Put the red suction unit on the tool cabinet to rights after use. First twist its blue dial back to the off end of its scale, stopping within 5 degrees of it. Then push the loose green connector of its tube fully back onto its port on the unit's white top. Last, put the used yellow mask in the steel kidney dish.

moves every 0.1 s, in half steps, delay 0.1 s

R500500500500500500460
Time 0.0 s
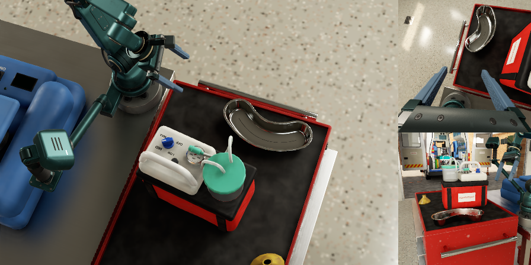C566 R465849443550587502480514403080

R497492484494496504460
R491478460486492510460
R485460426476484519500
R477444395465478525500
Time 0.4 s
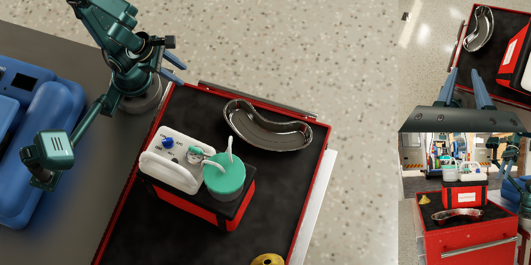C566 R464846438546589498483507402028

R472436374460470532500
R466436360456468537500
R467442353456466539500
R466450351457466542500
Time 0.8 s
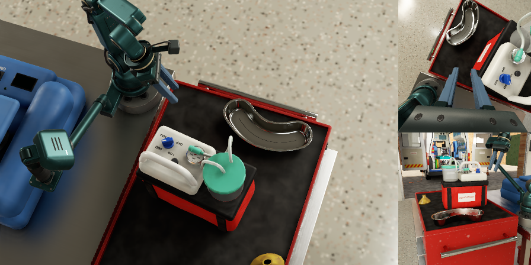C566 R460836417531594484500484401028

R468460367462468539500
R473470388468474535500
R482480423478482526500
R491488456
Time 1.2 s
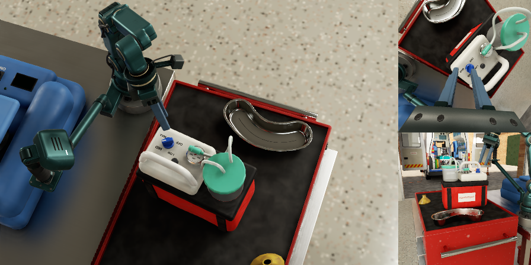C566 R456831400517595472519469407028

hold
R498498493497498501500
hold
hold
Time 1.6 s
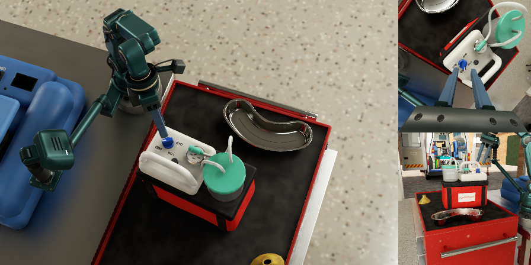C566 R455830396514594469523467409028

R501502498500500500497
R505520493500502500500
R507540488501504498500
R508556484501506498500
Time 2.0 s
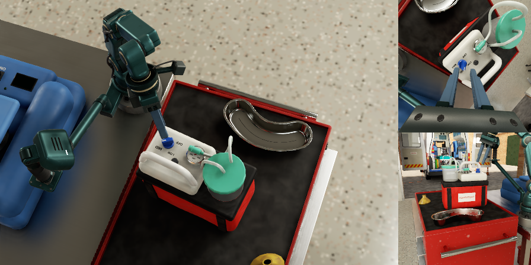C566 R455832396514594469522467408025

R508560484501508496500
R507544488
R504526495
hold
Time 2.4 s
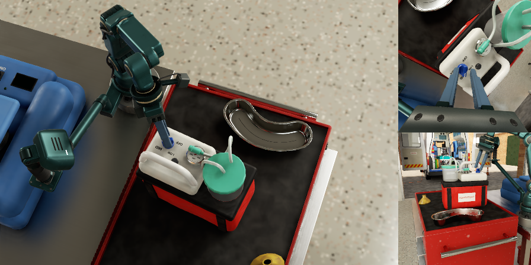C566 R457840393514594469518467407025

hold
hold
R500500500500500500475
hold
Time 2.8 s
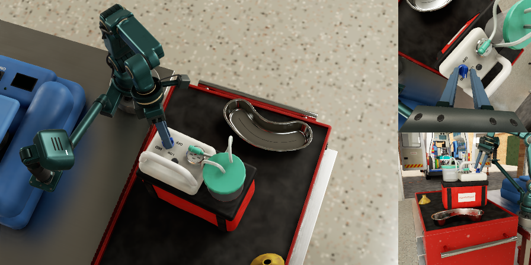C566 R457841393514594469518467407020

hold
hold
hold
hold
R500500500494470511500
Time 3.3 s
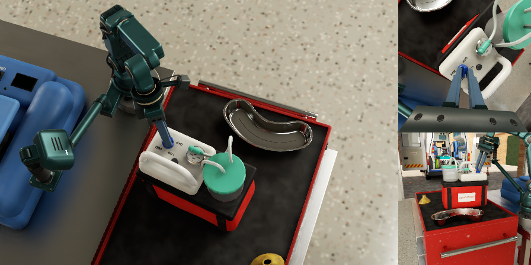C566 R457841393514594470518467407013

R500500500489440519500
R500500500484408531500
R500500500482388538500
R501500498478376541500
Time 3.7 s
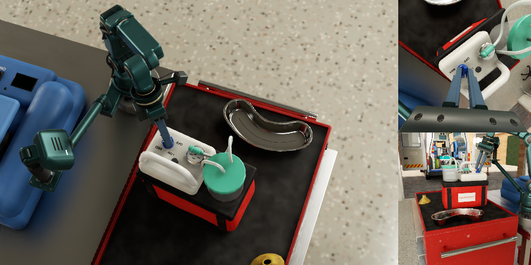C566 R457840393515594470549467419013

R501502498478372543500
R501504498478370543500
R501504498480368544500
R503506499480368544500
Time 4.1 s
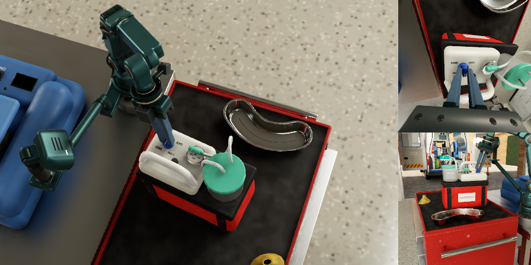C566 R457840393514594469594477474012

R503506499480368544500
R501506498480368544500
R501506498480368544500
R501506498482368544500
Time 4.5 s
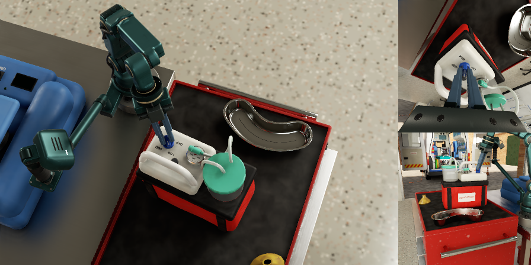C566 R457840393514594469590501543010

R501506498479370546500
R503504499479372546500
R503504499480380542500
R503504499482396536500
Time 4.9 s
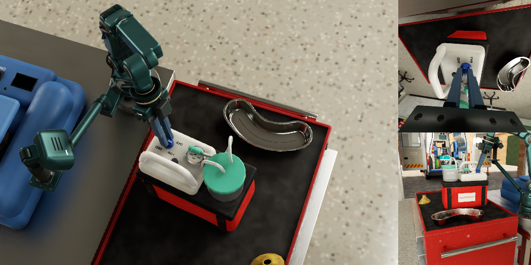C566 R457840393515594469540523589012

R503504499484416531500
R501504498491444520500
R501504498493468512500
hold
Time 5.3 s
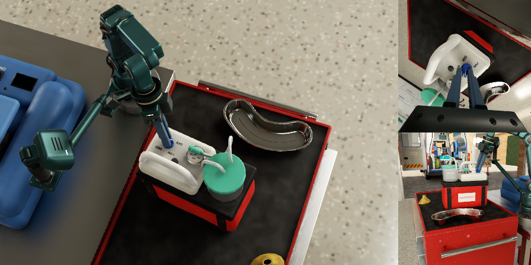C566 R457840393514594470497531595013

hold
hold
hold
R501504498497492503513
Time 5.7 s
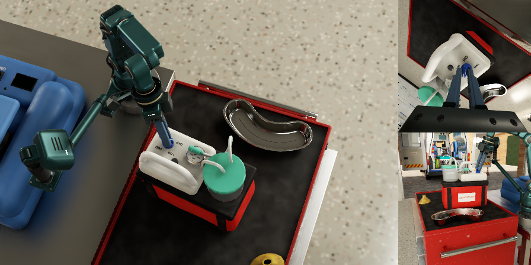C566 R457840393514594469495532595013

hold
hold
R500500500
R500496500500500500500
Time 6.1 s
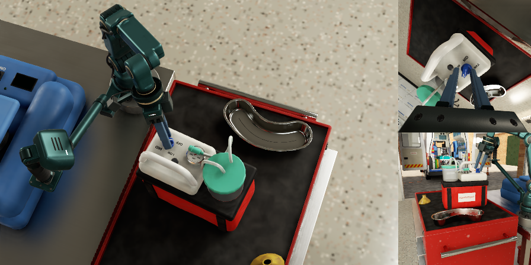C566 R457841393514594469492532594026

R503478503498506493500
R511460504499516485500
R537456492512538468500
R560466477526558454500
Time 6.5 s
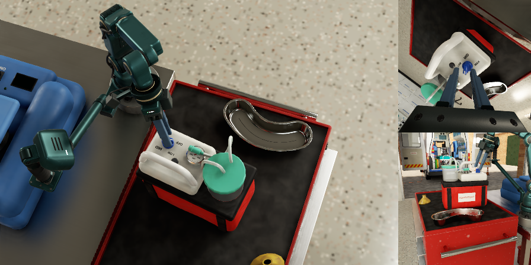C566 R459836393518593468501532595026

R567480469534562453500
R562490470533556457500
R549494476527544467500
R533496485518530479500
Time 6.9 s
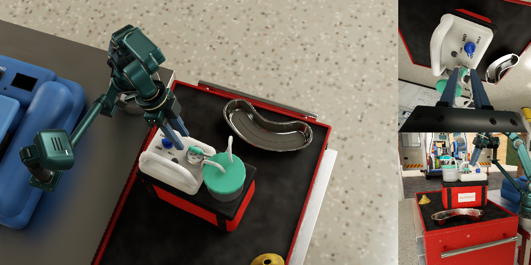C566 R468834389530592476534513593026

hold
R508498496
hold
hold
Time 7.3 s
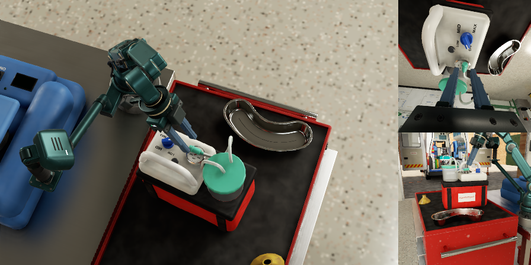C566 R471833388534592479543505590026

hold
hold
R503514497501500503495
R509528493502500505500
R514538492504500506500
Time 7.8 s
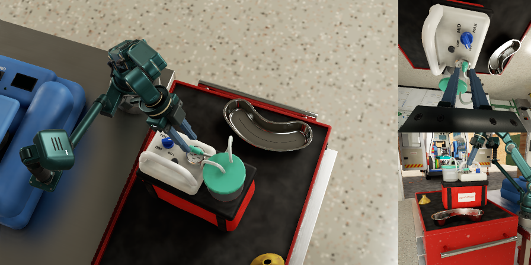C566 R471834388534592479543505590021

R514538492504500506500
R511528493
hold
hold
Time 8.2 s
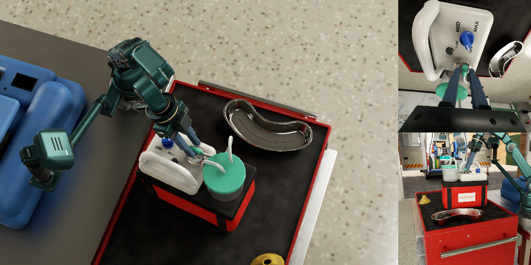C566 R473839386531593481543504590021

R500502500
hold
R500500500500500500479
hold
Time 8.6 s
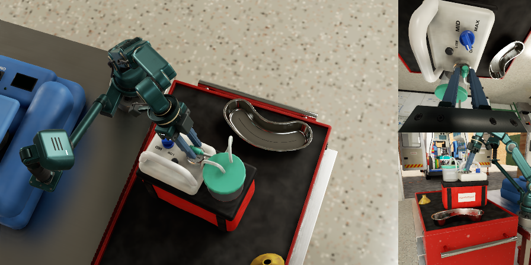C566 R473840386531593481543504590020

hold
hold
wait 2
R492498499488480515508
R486498497477460528500
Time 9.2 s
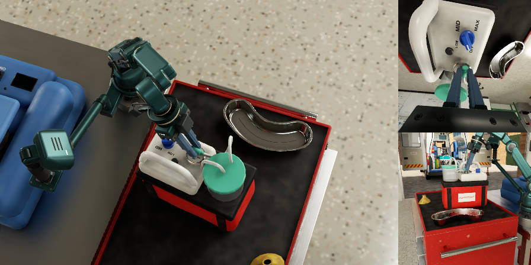C566 R473840386531593481543504590012

R480498497468442539500
R477498494466434547500
R473498492464434551500
R472498490465438553500
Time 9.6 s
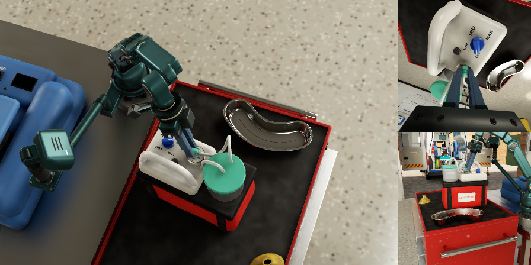C566 R470840386518594473512526596013

R477498487467444556500
R483500487467452560500
R490500488470458564500
R496500488474464565508
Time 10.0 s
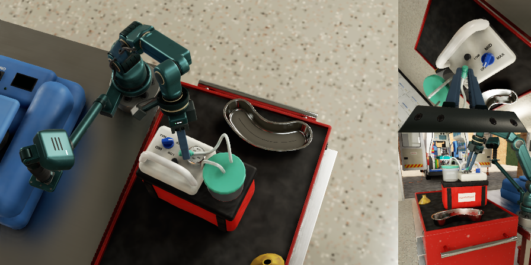C566 R467839384503592460478540589013

R500500489480468567500
R503500491485472569500
R503500491493472572500
R505502493501470573500
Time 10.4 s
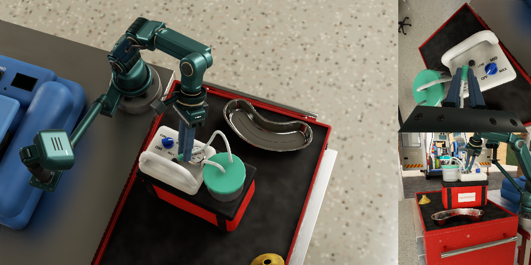C566 R466839382480583447448537577013

R505506493507472573500
R504506495511476568500
R503504497509484550500
hold
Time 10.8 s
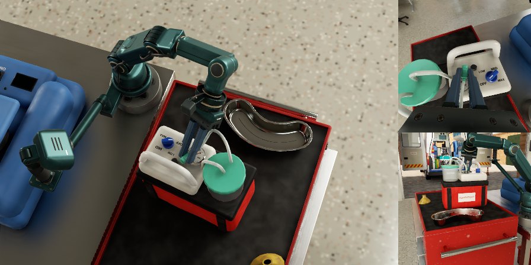C566 R467840381456570444426507567014

hold
R500502500501498503500
hold
hold
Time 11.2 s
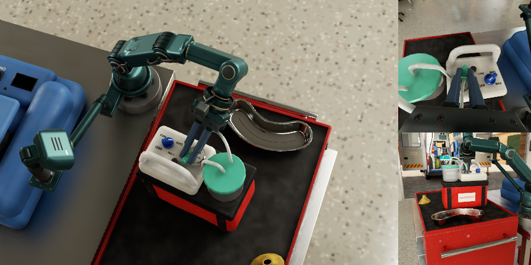C566 R467840381452567443424500565013

hold
R496488505492516476490
R492476510481536453500
R489470513466556430500
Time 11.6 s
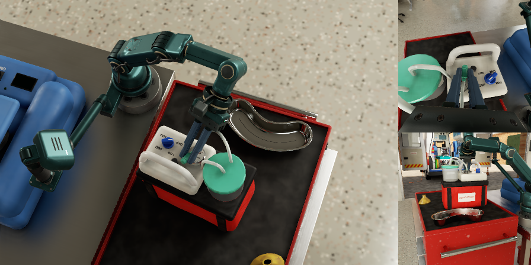C566 R467839381453568444427505568012

R491476512454572417500
R491484512446582410500
R492490510443588406500
R492492510442590404500
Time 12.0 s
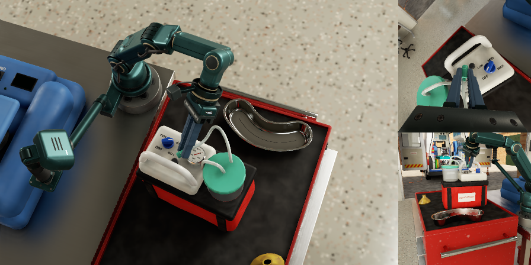C566 R466835383463573442468548581012

R492494510444592403500
R492496510446590399500
R491496507446588397500
R489498507447586395500
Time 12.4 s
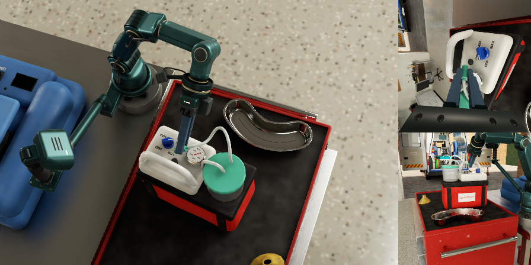C566 R464834384473571435546569556012

R489502507450582394500
R487502506450580392500
R486504508454576393500
R487504506459566404500
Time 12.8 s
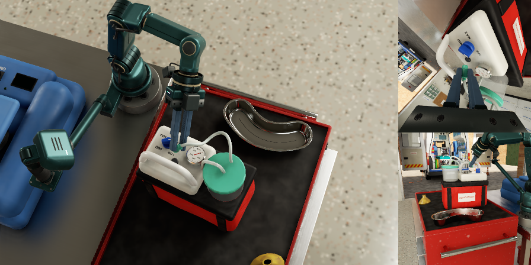C566 R462834385480565427589543514012

R490504505468554418500
R494502504480534446500
R497500503488518468500
hold
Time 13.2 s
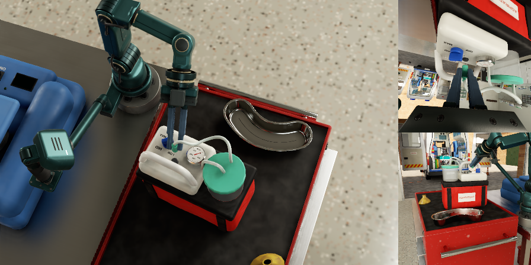C566 R461835386485559421599503483012

hold
hold
hold
R496504488502502501500
R494510476
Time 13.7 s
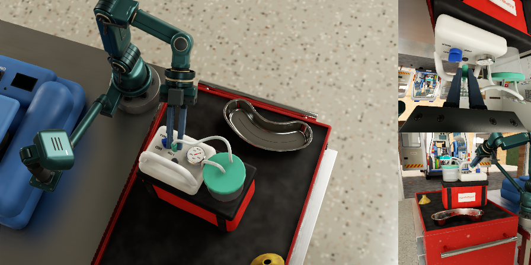C566 R461835386485559421598500482012

R494514470504500500500
R494516470
R497516480503500499500
R498518489
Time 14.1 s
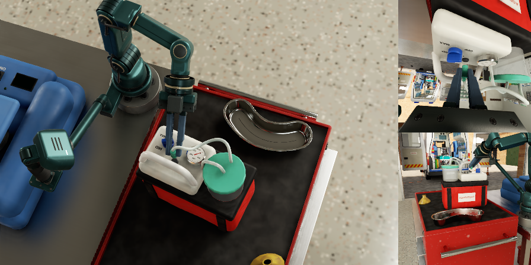C566 R460837382485561422598501482012

R498520495
R498520499
R500520500
R500522500
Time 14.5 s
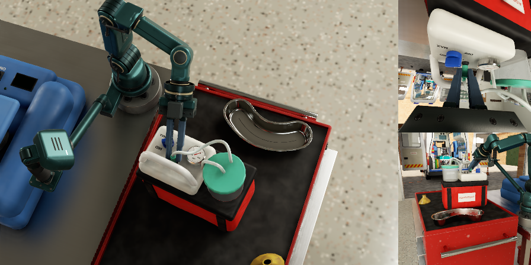C566 R460839381485560422598501482012

R500524500
hold
hold
hold
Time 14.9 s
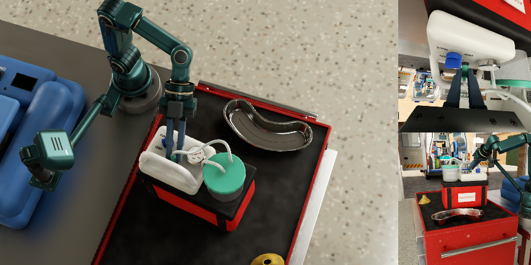C566 R460840381485559421598500481012

hold
R500510500
R500498500
R500496500
hold
R500496500
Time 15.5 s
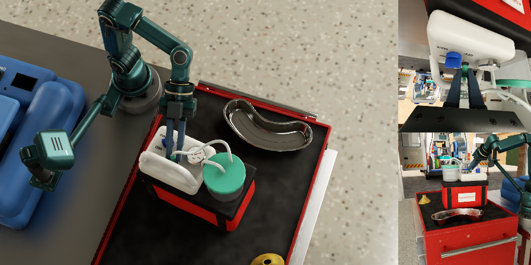C566 R460840381485561422598500481012

hold
hold
R500496500500500500512
hold
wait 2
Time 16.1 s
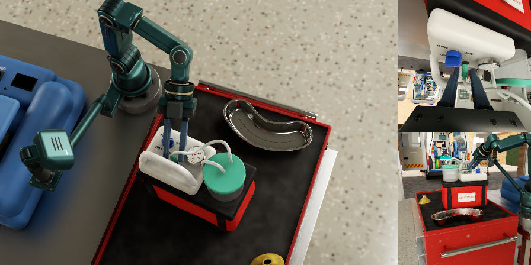C566 R460839381485561422598500481024

R499498502
R503486516502500501500
R510472531507498498503
R524468551513492494500
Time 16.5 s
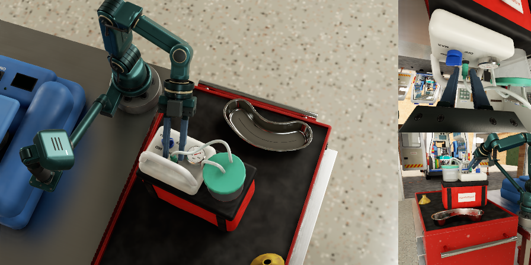C566 R460837383485562423598500481026

R540472566521486491500
R562482585527474484500
R583492599533466480500
R597510608535458475500
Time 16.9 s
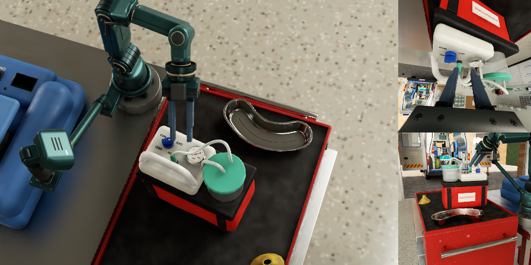C566 R468834395498572430600495492027

R600528611536454471500
R597552608535452468500
R592574604531452467500
R586592596527454467500
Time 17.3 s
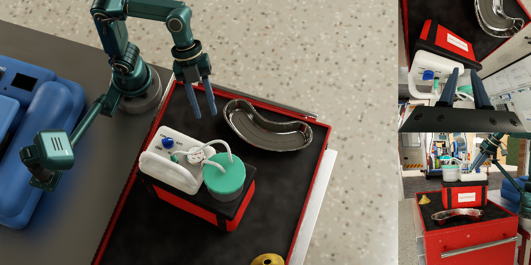C566 R484840411526581448597479515027

R576598588523458468500
R562590574519466471500
R547572558515474478500
R529546536510482484500
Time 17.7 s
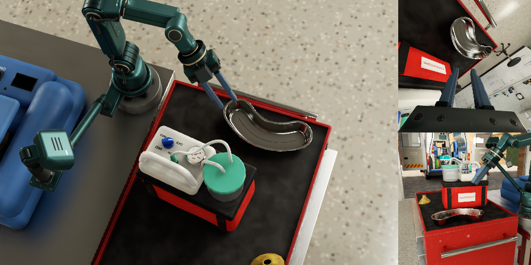C566 R495854423548580463587462530027

hold
R505510508
hold
R499500502500500500500
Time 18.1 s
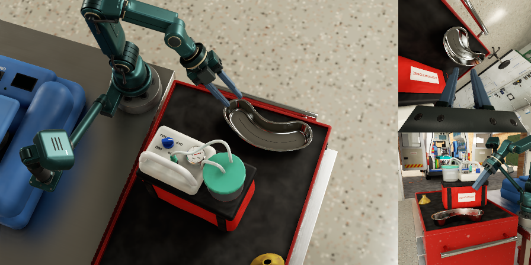C566 R497857426552579468584458533027

R500500500
hold
hold
R501500503
R504502508503496499500
